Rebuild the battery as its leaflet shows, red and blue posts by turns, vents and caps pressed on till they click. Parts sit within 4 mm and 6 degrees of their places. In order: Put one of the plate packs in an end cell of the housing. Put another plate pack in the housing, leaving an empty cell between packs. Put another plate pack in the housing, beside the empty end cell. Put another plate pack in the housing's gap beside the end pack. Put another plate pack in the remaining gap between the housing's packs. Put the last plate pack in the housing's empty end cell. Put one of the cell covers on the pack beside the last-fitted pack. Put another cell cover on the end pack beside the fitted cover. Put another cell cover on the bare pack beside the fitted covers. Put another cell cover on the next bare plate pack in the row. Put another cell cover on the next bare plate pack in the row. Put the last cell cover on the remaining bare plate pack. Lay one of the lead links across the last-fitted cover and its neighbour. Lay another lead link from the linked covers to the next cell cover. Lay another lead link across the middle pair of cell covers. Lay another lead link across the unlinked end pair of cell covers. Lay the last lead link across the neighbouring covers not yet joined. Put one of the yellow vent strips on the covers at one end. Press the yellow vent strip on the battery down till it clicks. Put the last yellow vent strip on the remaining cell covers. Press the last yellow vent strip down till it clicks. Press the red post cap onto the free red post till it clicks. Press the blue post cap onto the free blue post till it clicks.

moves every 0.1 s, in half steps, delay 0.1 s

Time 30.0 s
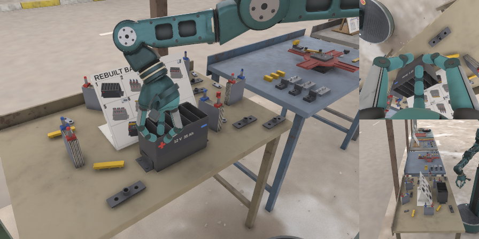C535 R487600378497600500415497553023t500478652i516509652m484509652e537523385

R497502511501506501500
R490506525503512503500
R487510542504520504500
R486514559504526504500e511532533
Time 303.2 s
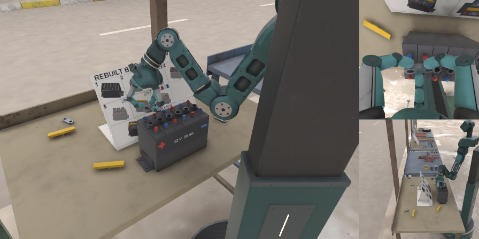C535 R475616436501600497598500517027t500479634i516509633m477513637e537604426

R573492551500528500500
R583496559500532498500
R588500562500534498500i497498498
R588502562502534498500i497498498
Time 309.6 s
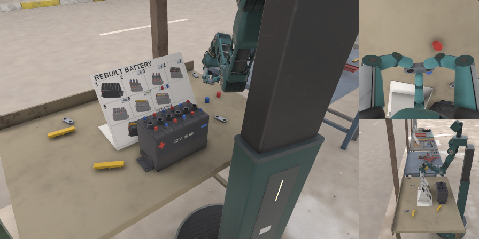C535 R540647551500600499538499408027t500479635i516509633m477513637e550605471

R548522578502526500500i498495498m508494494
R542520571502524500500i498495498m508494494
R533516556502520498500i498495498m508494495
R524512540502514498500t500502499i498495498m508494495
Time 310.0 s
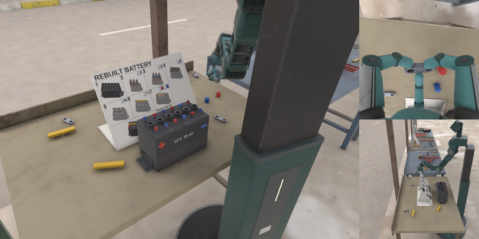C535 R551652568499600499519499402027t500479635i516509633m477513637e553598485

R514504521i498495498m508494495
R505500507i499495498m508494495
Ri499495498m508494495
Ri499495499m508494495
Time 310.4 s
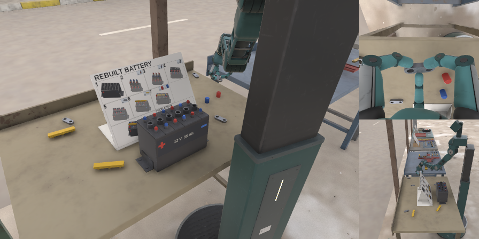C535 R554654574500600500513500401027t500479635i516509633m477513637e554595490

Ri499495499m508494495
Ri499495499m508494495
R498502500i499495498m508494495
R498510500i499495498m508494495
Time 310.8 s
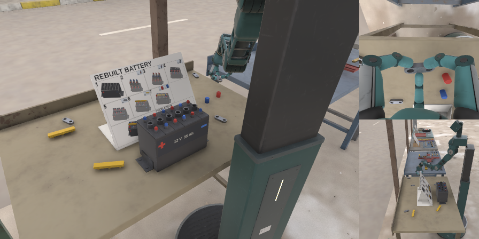C535 R554654574500600500513500401027t500479635i516509633m477513637e554595490

R500518500i499495498m508494495
R500520500i499495499m508494495
R500522500i499495499m508494495
R500522500i499495499m507494495
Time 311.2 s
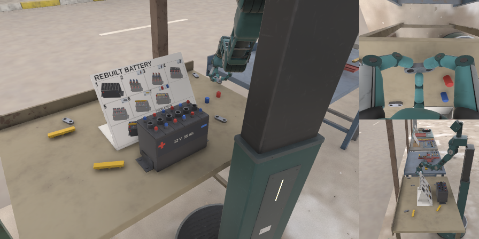C535 R554658573500600500513500401027t500479635i516509633m477513637e554595490

R500520500i499495498m507494495
R500518500i499495498m507494495
R500516500i499495498m507494495
R500512500i499495498m507494495
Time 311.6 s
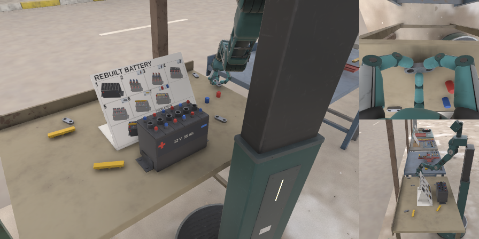C535 R554662573500600500513500401027t500479635i516509633m477513637e554594491

R500508500i499495498m507494495
Ri499495498m507494495
Ri499495499m507494495
R500500500i499495499m507494495
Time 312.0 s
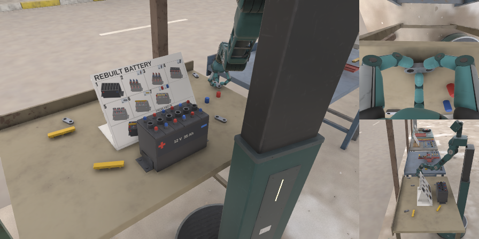C535 R554664574500600500513500401027t500479635i516509633m477513637e554594491

Ri499495499m507494495
Rt500501499i499497499m504497497
Rt500500499i500499500m501500500
Rt500499500i501500500m499500500
Rt500498500i502501500m498501500
Rt500497500i503502500m498501500
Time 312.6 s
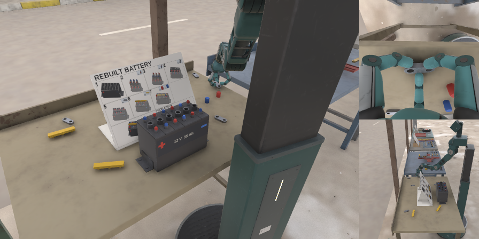C535 R554664574500600500513500401028t500478635i516509633m477513637e554594491

Rt500497500i503502500m497502500
Rt500492501i508504502m495503502
Ri508504503m497502500
Ri507504503
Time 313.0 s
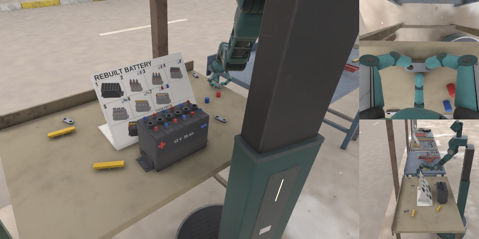C535 R554664574500600500513500401036t500474635i520511633m474515637e554594491

Rt500498501
R500494500t500499501i502501501m500500499
R500480500
R492466498500498502500
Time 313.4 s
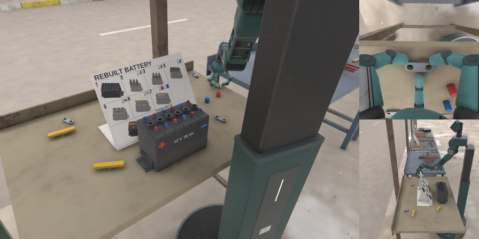C535 R554664574500600500513500401046t500469636i526515636m472516637e554594491

R477458493498490502500i501501500
R452462487495476503500
R419472478491460504500
R397482473489450504500
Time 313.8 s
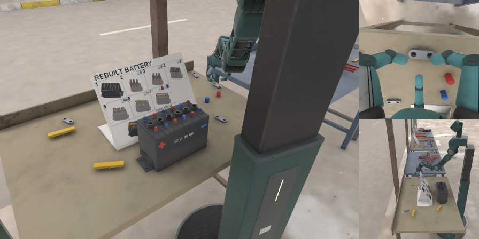C535 R549656572499600499522499402047t500468637i527516636m472516636e552595490

R391486472489446504500
R391488472489444504500
R391488472489444502500
R391486472489446502500
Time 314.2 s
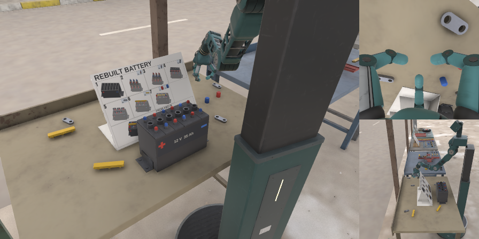C535 R526653566499600490558493419047t500468637i528516636m472516636e545593492

R390486472489446502500
R393488472490448500500
R403488475490452500500
R419490478492460498500
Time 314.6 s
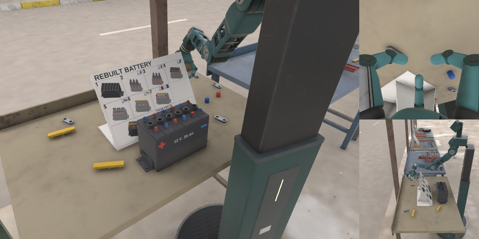C535 R503650560505599484585487449047t500468637i528516636m472516636e534586497

R438492484496470499500
R461494489496482499500
R482496496498492502500
hold
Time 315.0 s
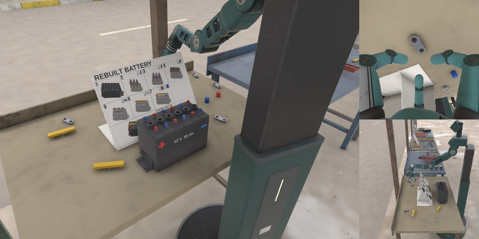C535 R489648556511598481594484471047t500468637i528516636m472516636e525578502

hold
hold
hold
R500520498
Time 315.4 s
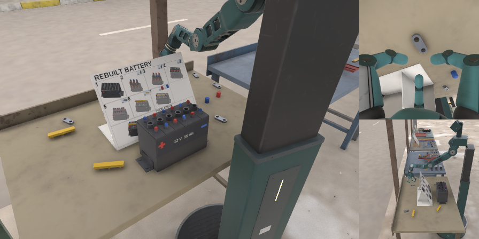C535 R488648556510598481595485472047t500468637i528516636m472516636e525577502

R500540498502502500500
R500556498506502501500
R500560498508502502500
R501558496509502504500
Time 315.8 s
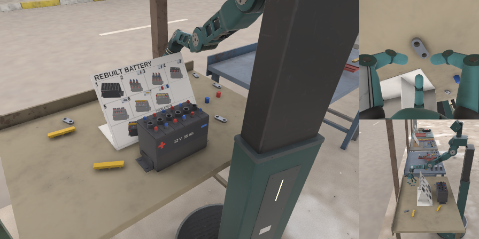C535 R489655555509598482594486471047t500468637i528516636m472516636e525577503

R500548500515500507500
R502534498516500510500
R502518498516500510500
R500510498513500507500
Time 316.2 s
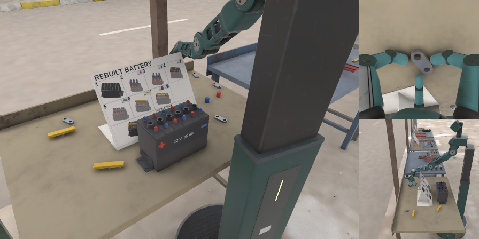C535 R489666555505599491595492469047t500468637i528516636m472516636e526582499

R500506498509500504500
hold
R500502498502500500500
hold
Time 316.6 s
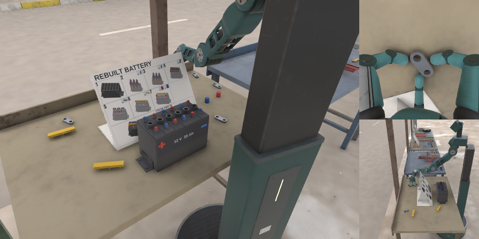C535 R489667555501600499595499469047t500469636i528516636m472516636e529589493

R500502500t500499500
hold
hold
Rt500501501i498499501m502499501
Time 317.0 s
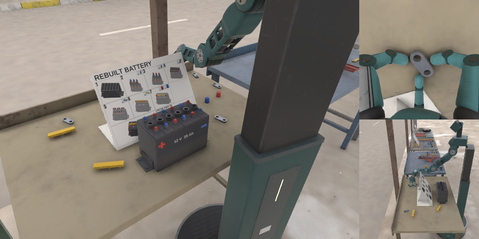C535 R489667555501600499595499469047t500468636i528516636m472516636e529589492

Rt500504501i496498501m504498501
Rm504498500
Rt500505500i496498500m505497500
Rt500504500i496497500m505497500
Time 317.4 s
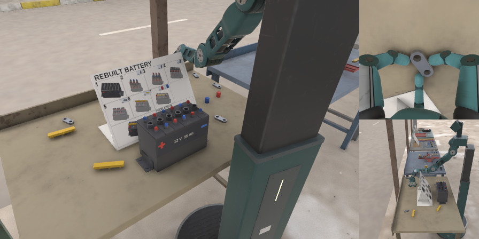C535 R489667555501600499595499469040t500472636i524514637m476514637e529589492

Rt500504500i496497500
Ri501500500m505497500
Rt500498500i499500500m501500500
Rt500500499i496498498m504498498
Rt500503498i492495496m506496496
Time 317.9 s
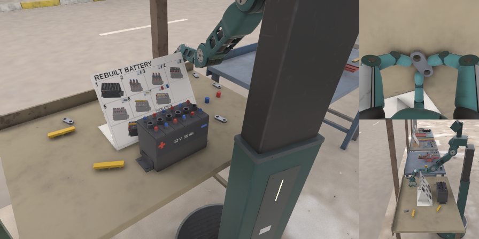C535 R489667555501600499595499469033t500475636i523513637m480512637e529589492

R500502500498500500500t500506497i490494495m509495494
R500496502491500496500
R500486502482500490500t500504498m506496496
R497462503478500489500
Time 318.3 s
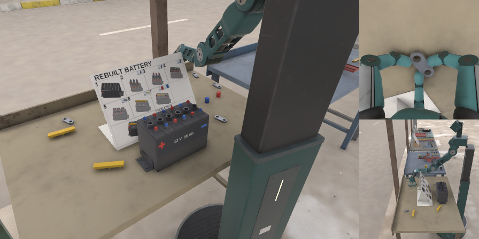C535 R489667555502600496595496469030t500476635i522513636m482510635e528587495

R497436503480498489500
R500416500486492491500
R503408497492480490500
R507430495498454491500
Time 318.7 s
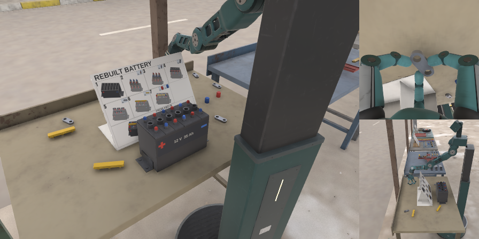C535 R489655555510598482595485472030t500476636i522513636m483510635e525577502

R511462496504430493500
R511480496506418493500
R511486498506416493500
R508488502507416495500i490494494m505498497
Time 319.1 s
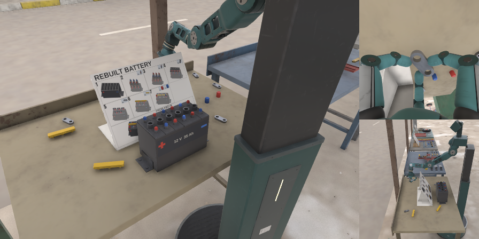C535 R491645555522597492596479516030t500476636i522513636m483510635e522575503

R509492506507416495500
R507494508505418495500
R505494513505418495500
R504494517507416495500
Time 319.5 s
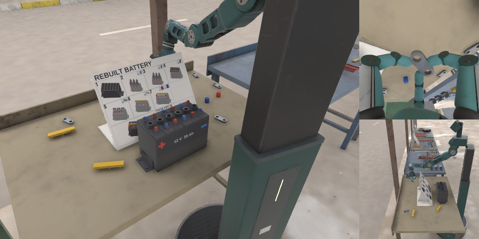C535 R493643556524596513568474568030t500476636i522513636m483510635e520574503

R504496519507416497500t500504497m505498497
R502496521505418497500m505499498
R501492523505418497500
R501490525504416499500
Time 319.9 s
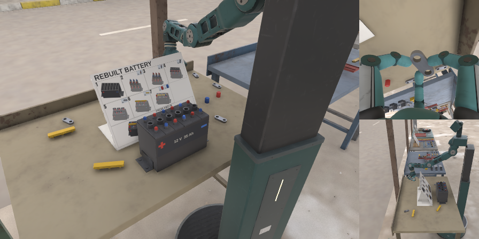C535 R493642561513595529515469594030t500476635i522513636m483510635e519573503

R501488525502416500500i490493494m505499498
R503480525500416498500i490493494m505499498
R504476521498422498500i490493494m505499498
R502482511498452498500i490493494m505499498
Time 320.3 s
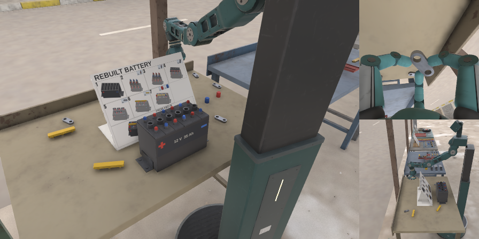C535 R493639567493594533457467584030t500476635i522513636m483510636e519572504

R500494502i490493494m505499498
R498500500500498500500i490493494m505499498
Ri490493494m505499498
Ri490493494m505499498
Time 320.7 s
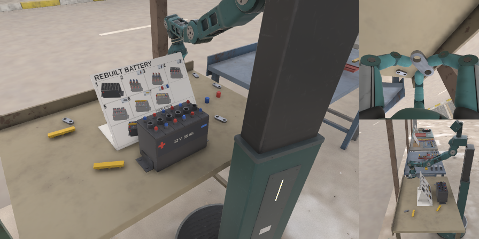C535 R493637568487594530440468573030t500476635i522513636m483510636e519571505

R500496500500494500500i490493494m505499498
R503480505497466497500i490493494m505499498
R506464511495436495500i490493493m505500497
R506450511493420492500i490493493m505500497
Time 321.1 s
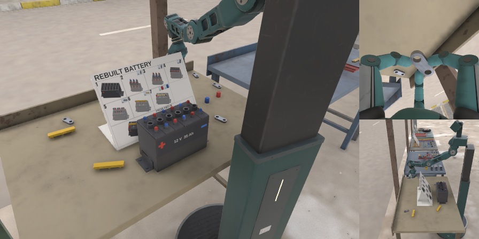C535 R493636568485595528432469567030t500476635i522513636m483510636e519570505

R507442508492416488500i490493494m505500498
R508436502493418486500i490493494m505500498
R509430498493418486500i490493494m504500498
R510426492495418485500i490493494m504500498
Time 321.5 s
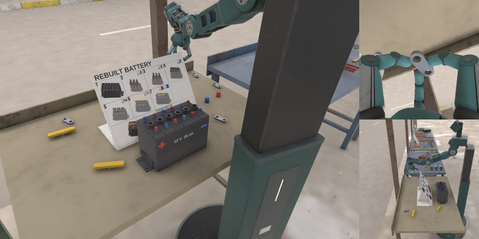C535 R495624570480597512404478517030t500476635i522513636m483510636e519566507

R512420490499416485500i490493494m504500498
R514420485501416486500i490493494m504500498
R516416481501418488500i490493494m504500498
R517414477503418488500i490493494m504500498
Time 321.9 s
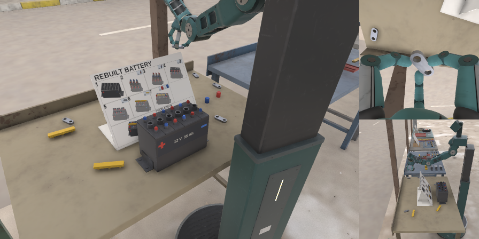C535 R497607568487599500410488458030t500476635i522513636m483510636e518569505

R517412477505418489500i490493494m504500498
R515418479504422491500i490493494m504500498
R515426481504432493500i490493494m504500498
R511442486503446495500i490493494m504500498
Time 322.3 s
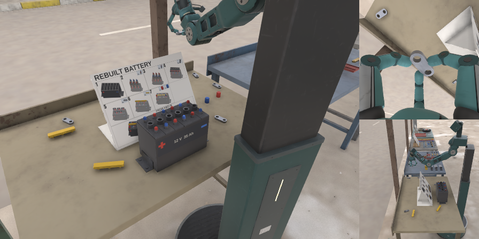C535 R501589563496600498449496414030t500476635i522513636m483510636e518571504

R508460490503462497500i490493493m504500498
R505480495500480498500i490493494m504501499
R502492498500494500500i490493494m504501499
Ri490493494m504501499
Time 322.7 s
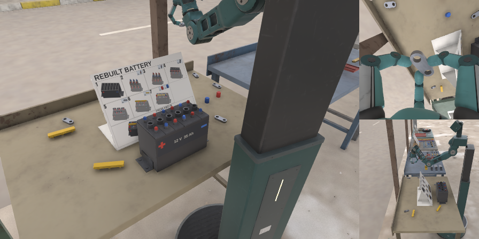C535 R503580561499600500476499403030t500476635i522513636m483510636e519571505

Ri490493494m504501498
Ri490493494m504501498
Ri490492494m504501498 B495500506
Ri490492494m504501499 B486500517
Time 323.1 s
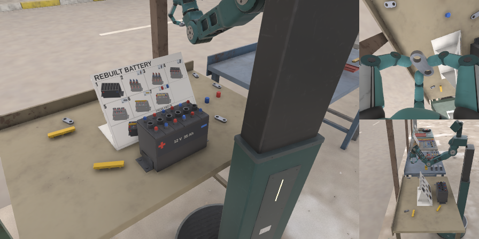C535 R503579561499600500476499403030t500476635i522513636m482510636e519571505

Ri490492494m504501499 B475499530
R501494488i490492494m504501499 B466499541
R500494485502498501500i490492493m504501498 B457498550
Ri490492494m504501498 B450498559
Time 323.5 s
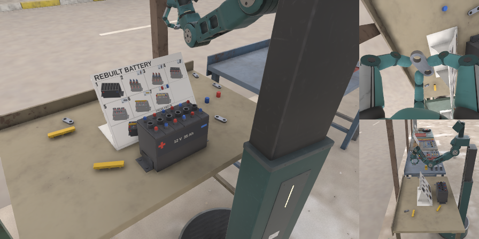C535 R495580548499600499485499401030t500476635i522513636m482510636e516571492

Ri490492494m504501498 B444497566
R502498501i490492494m504501499 B439496572
Ri490492494m504501499 B437496577
R502496496i490492494m504501499 B436496577
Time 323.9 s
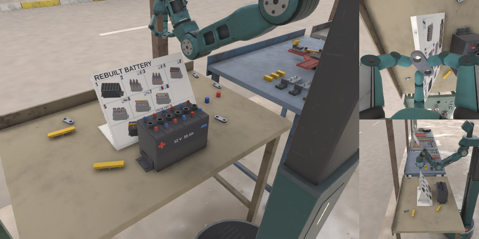C535 R483580512499600499505499400030t500476635i522513636m482510636e514571462

Ri491492493m504501498 B437496576
Ri491492493m504501498 B439496574
Rt500503498i491492493m504501498 B444496569
Ri491492494m504502499 B450497561
